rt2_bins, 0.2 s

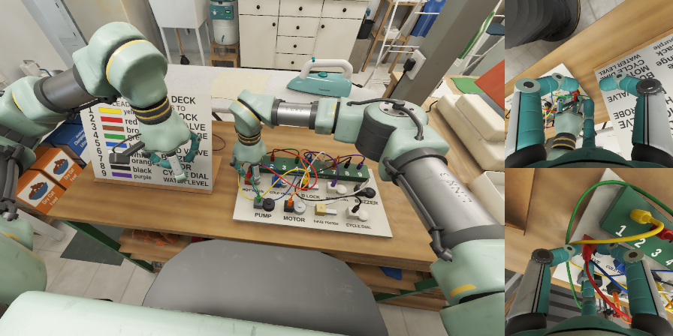R 499 64 884, 1 0 -100, 0 -100 0, 29, tips 0 -22 147, 19 11 146, -20 11 147. L 377 208 1038, 1 -2 -100, 0 100 -2, 34, tips 0 25 133, 21 -12 133, -22 -12 133. Base. Camera 103 10 1406, 62 7 -78, 12 -99 0

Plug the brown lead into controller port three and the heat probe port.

0 127 129 143 128 128 128 198 128 126 128 130 129 128 126 129 128 127 127 128 129 128 128 194 128 128 128 128 128 128 128 128 128 128 128 128
